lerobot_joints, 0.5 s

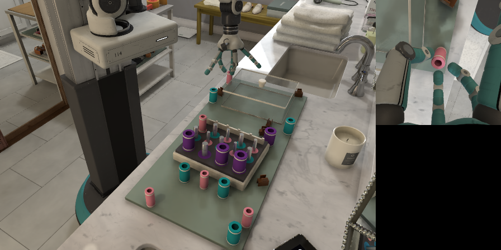R joints -67 34 118 -23 31 -64, 283 392 77, 17 -10 -98, -86 48 -20, 32, tips 0 -24 147, 111 -36 131, 14 20 147, -14 20 147, -113 -37 129. Torso joints 771. Base. Camera 970 -501 672, -57 54 -62, 69 73 0
{"j1.pos": -66.7, "j2.pos": 34.3, "j3.pos": 118.3, "j4.pos": -23.1, "j5.pos": 30.8, "j6.pos": -64.0, "grip.pos": 20, "thumb_x.pos": 0.0, "thumb_y.pos": -24.0, "thumb_z.pos": 146.8, "index_x.pos": 111.2, "index_y.pos": -36.0, "index_z.pos": 130.8, "middle_x.pos": 14.4, "middle_y.pos": 19.7, "middle_z.pos": 146.5, "ring_x.pos": -14.3, "ring_y.pos": 19.5, "ring_z.pos": 146.6, "little_x.pos": -112.8, "little_y.pos": -36.6, "little_z.pos": 129.1, "t1.pos": 770.9, "forward.pos": 0.0, "left.pos": 0.0, "turn_left.pos": 0.0}

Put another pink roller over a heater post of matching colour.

{"j1.pos": -66.7, "j2.pos": 36.1, "j3.pos": 117.8, "j4.pos": -24.1, "j5.pos": 29.6, "j6.pos": -62.9, "grip.pos": 3, "thumb_x.pos": 0.0, "thumb_y.pos": -15.4, "thumb_z.pos": 146.8, "index_x.pos": 113.0, "index_y.pos": -36.5, "index_z.pos": 129.0, "middle_x.pos": 8.0, "middle_y.pos": 11.2, "middle_z.pos": 146.6, "ring_x.pos": -7.9, "ring_y.pos": 11.1, "ring_z.pos": 146.6, "little_x.pos": -112.8, "little_y.pos": -36.4, "little_z.pos": 129.0, "t1.pos": 771.0, "forward.pos": 0.1, "left.pos": 0.0, "turn_left.pos": 0.0}
